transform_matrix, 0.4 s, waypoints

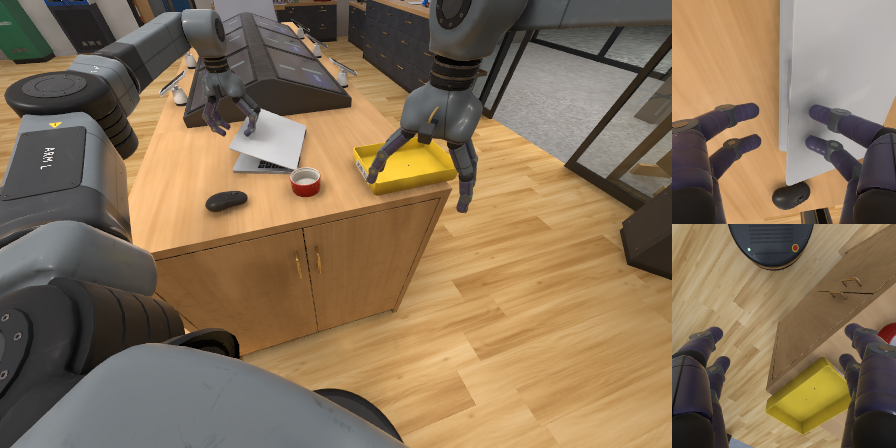R 529 76 183, 0 0 -100, 0 100 0, 151, tips 22 -87 176, 22 87 176, -22 87 176, -22 -87 176. L 647 689 89, 0 0 -100, 45 -89 0, 58, tips 22 38 165, 22 -39 165, -22 -39 165, -22 38 165. Camera 119 38 484, 59 32 -74, 47 -88 0
right matrix: -1.000 0.001 0.000 0.529 0.001 1.000 0.000 0.076 0.000 0.000 -1.000 0.183; gripper: 0.151; thumb: 0.022 -0.087 0.176; index: 0.022 0.087 0.176; middle: -0.022 0.087 0.176; ring: -0.022 -0.087 0.176
left matrix: 0.894 0.449 0.001 0.647 0.449 -0.894 -0.001 0.689 0.000 0.001 -1.000 0.089; gripper: 0.058; thumb: 0.022 0.038 0.165; index: 0.022 -0.039 0.165; middle: -0.022 -0.039 0.165; ring: -0.022 0.038 0.165

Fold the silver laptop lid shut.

right matrix: -1.000 0.001 0.000 0.529 0.001 1.000 0.000 0.076 0.000 0.000 -1.000 0.184
left matrix: 0.893 0.450 0.015 0.640 0.450 -0.893 -0.011 0.705 0.008 0.017 -1.000 0.030; gripper: 0.059; thumb: 0.022 0.039 0.165; index: 0.022 -0.040 0.165; middle: -0.022 -0.040 0.165; ring: -0.022 0.039 0.165
